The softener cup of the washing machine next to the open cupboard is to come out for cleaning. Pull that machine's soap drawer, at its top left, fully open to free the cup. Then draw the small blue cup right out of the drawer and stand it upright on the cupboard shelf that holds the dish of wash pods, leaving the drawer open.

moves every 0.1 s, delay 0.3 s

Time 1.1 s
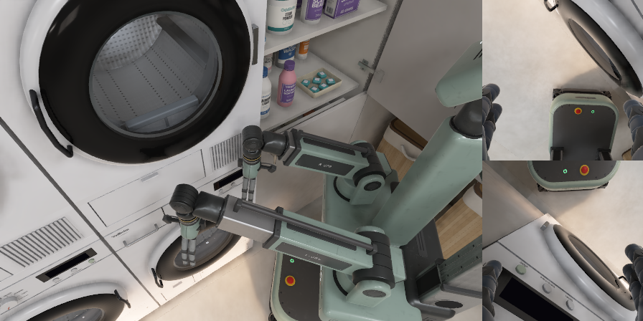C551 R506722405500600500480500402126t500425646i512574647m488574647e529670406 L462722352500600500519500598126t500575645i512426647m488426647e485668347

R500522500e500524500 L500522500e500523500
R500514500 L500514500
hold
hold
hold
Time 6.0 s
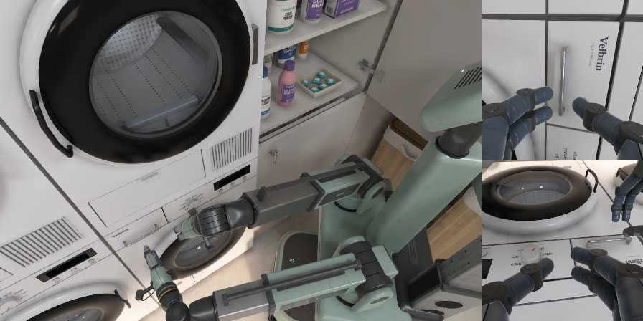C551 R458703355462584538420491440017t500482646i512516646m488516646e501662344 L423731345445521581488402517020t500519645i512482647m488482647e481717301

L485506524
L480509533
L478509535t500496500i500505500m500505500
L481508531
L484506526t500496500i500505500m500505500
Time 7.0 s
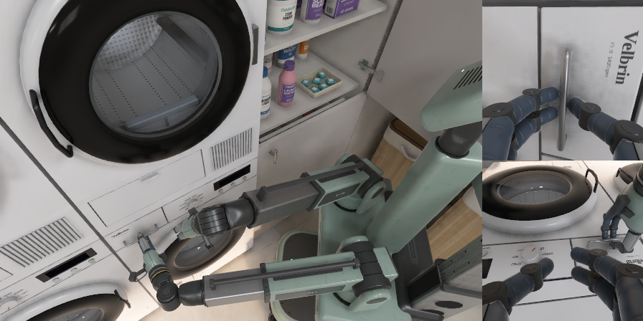C551 R458703355462584538420491440017t500482646i512516646m488516646e501662344 L413735360446521581489402517008t500513645i512488647m488488647e472720313

Lt500494498i500504498m500504498
L502499497t500483491i500512494m500512494
L506498491t500473484i500519489m500519489
L513498480t500472482i500520488m500520488
L520499468t500475484i500519489m500519489
L525500461t500479487
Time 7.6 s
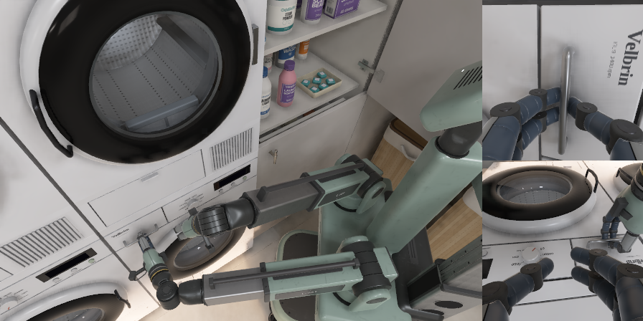C551 R459703355462584538420491440017t500482646i512516646m488516646e501662344 L413735360445521581489402517000t500510645i512494646m488494646e471721314

R500499501 L529500455m500517491
L531500451
L533500450
L533500450
L533500450
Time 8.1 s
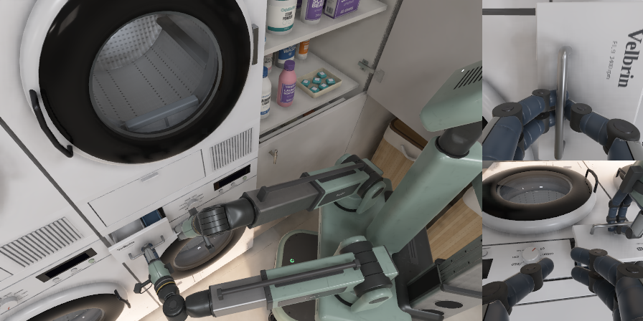C551 R459703355462584538420491440017t500482646i512516646m488516646e501662344 L420734349445521581489402517000t500503642i512498644m488498644e478720305

L530500455
L525500462
L520499471
L516499477
L512499483
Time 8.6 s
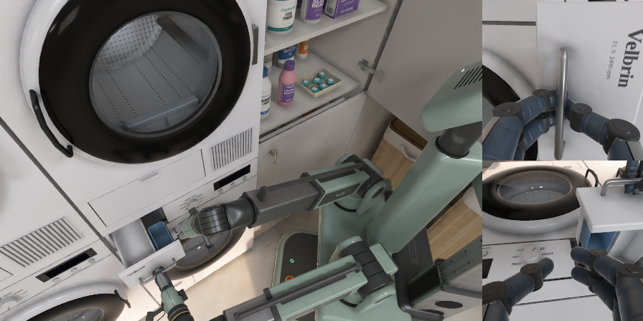C551 R459703355462584538420491440017t500482646i512516646m488516646e501661345 L433734330445521581489402517000t500503642i512498644m488498644e490720289

hold
L505499492
Lt500477486m500518490
L505499493
hold
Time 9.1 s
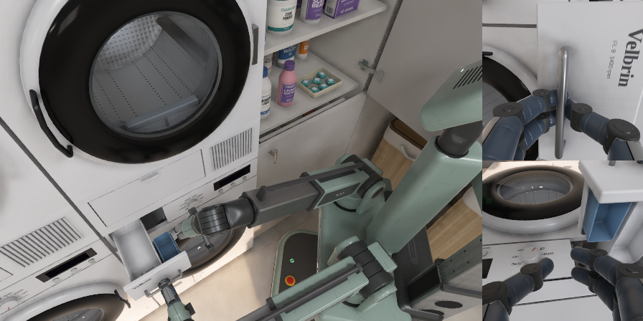C551 R458703356462584538420491440017t500482646i512516646m488516646e501661345 L439735322446521581489402517000t500504643i512498644m488498645e494720283

R499500500 Lt500482489i500514492m500514492
R488509499 Lt500494497i500505498m500505498
R476519499 Lt500501500i500499500m500499500
R464532499 Lt500503500i500497500m500497500
R458539500 L504499494t500503499i500496499m500496499
R461542500 Lt500511499i500487499m500486499
R469540501t500505500i500495500m500495500 L503498496t500512500i500486499m500485499
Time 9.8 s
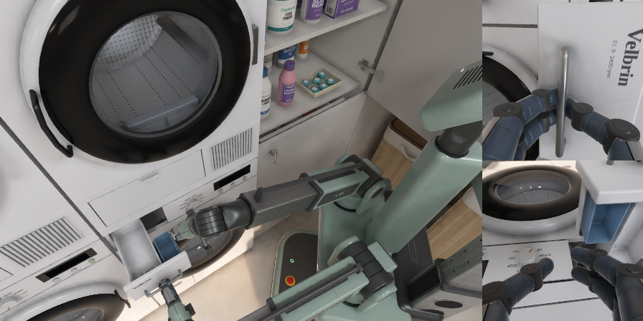C551 R455706355462584538420491440017t500482646i512516646m488516646e498664344 L439735322446521581488402517000t500507644i512496646m488497646e495720283

R482535501 L507495489499500500500t500512500i500488500m500487500
R492529501t500505500i500495500m500495500 L513491481497500499500t500503501i500495501m500496501
R498519500t500505500i500495500m500495500 L520485471493500496500t500499501i500500501
Rt500505500i500495500m500495500 L523479465490500493500t500497501m500502501
Rt500505500i500495500m500495500 L523477465487500491500
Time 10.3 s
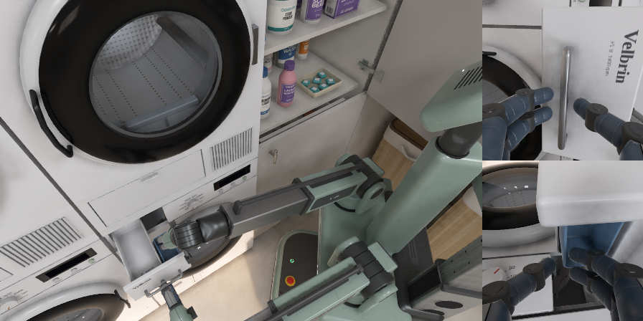C551 R441722355462584538420492440011t500485646i512513647m488513647e486677343 L440734319445521581488402518024t500522644i512481645m488480646e496720281

R500500501t500505500i500495500m500495500 L520477469485500490500
R500499501t500504498i500497498m500497498 L516480477487500491500
Rt500512493i500491495m500491495 L511485484489500493500
Rt500519489i500486492m500486492 L506491491
Rt500519489i500485493m500485493 L503495496
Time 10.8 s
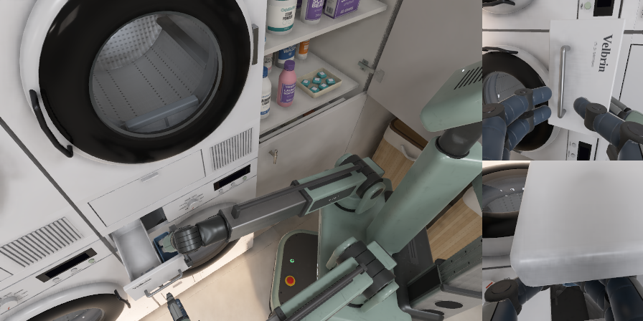C551 R441726355462584538420491440000t500491646i512508647m488508647e485681343 L449728307448536577480407530023t500520646i512481646m488481647e502707273

Ri500485493m500485493
hold
hold
R500491501
R500483501
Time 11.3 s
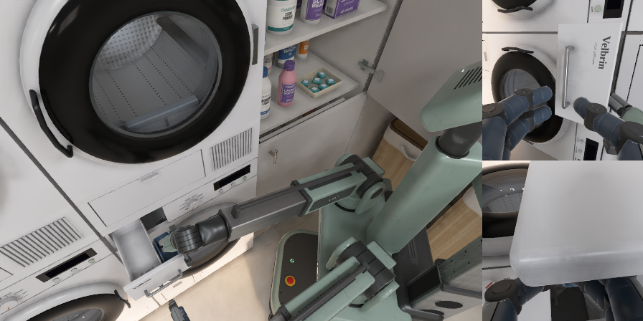C551 R441726355462584538420491440000t500493645i512507646m488507646e485681344 L452724302450547573474412539023t500520646i512481646m488481647e503699271

R501474501
R502469502
R504465503
R504465503
R503474503
